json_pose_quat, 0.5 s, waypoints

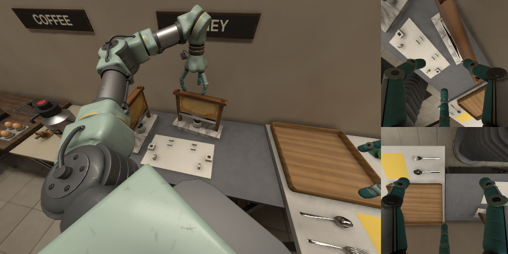R 450 -205 398, 0 0 -100, 0 100 0, 142, tips 0 -82 147, 71 41 147, -71 41 147. L 511 397 361, 2 2 -100, 94 33 2, 84, tips 0 50 147, 43 -25 147, -43 -25 147. Base. Head 41 47. Camera 86 53 676, 51 45 -73, 66 -75 0
{"right": {"position": [0.450, -0.205, 0.398], "rotation": [0.001, 0.000, -1.000, 0.000], "gripper": 0.142, "thumb": [0.000, -0.082, 0.147], "index": [0.071, 0.041, 0.147], "middle": [-0.071, 0.041, 0.147]}, "left": {"position": [0.511, 0.397, 0.361], "rotation": [0.002, 0.577, 0.817, 0.011], "gripper": 0.084, "thumb": [0.000, 0.050, 0.147], "index": [0.043, -0.025, 0.147], "middle": [-0.043, -0.025, 0.147]}, "base": [0.000, 0.000, 0.000], "head": [0.722, 0.821]}

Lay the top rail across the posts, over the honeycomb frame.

{"right": {"rotation": [0.000, 0.000, -1.000, 0.000]}, "left": {"position": [0.461, 0.378, 0.379], "rotation": [0.004, 0.577, 0.817, 0.003], "index": [0.044, -0.025, 0.147], "middle": [-0.043, -0.025, 0.146]}}
